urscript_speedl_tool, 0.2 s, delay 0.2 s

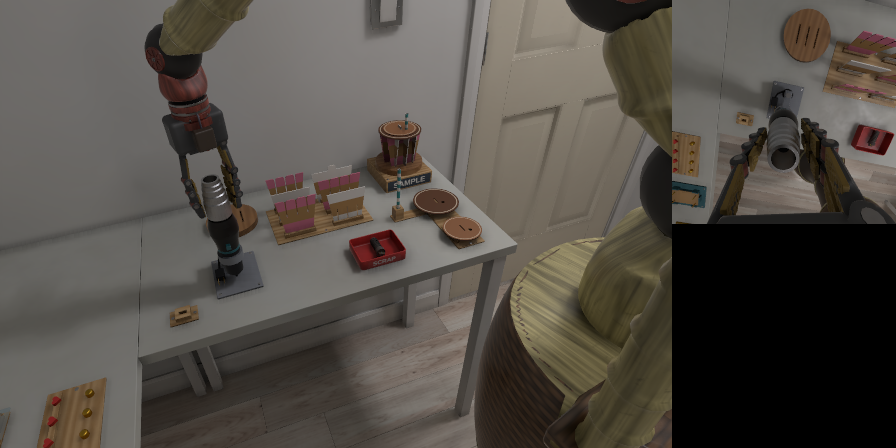R -257 453 684, 0 100 1, 83 -1 56, 56. Base. Camera 667, -4 61 79, 100 6 0

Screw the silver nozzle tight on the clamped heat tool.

speedl(in_tool([-0.002, -0.001, 0.000, -0.01, -0.01, 1.37]), a=5)
rq_move(185)
set_base([0.000, 0.000, 0.00])
